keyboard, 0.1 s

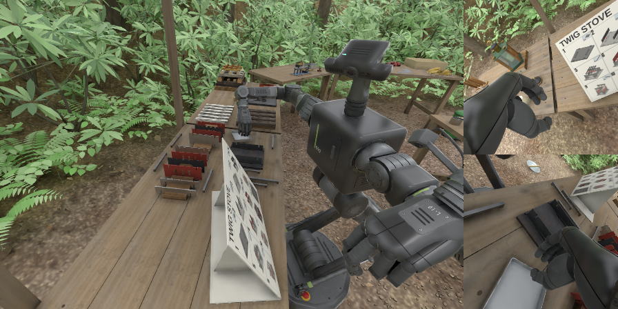R 101 582 1083, -2 100 5, 21 5 -98, 20, tips 15 29 124, 21 65 125, 4 64 125, -12 65 122, -28 66 109. L 228 320 183, 0 100 0, 98 0 18, 30, tips 15 -24 124, 24 -70 125, 6 -70 125, -10 -40 66, -22 -39 60. Base. Camera 644, 2 56 83, 100 -4 0

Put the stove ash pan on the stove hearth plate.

R> f9 x9
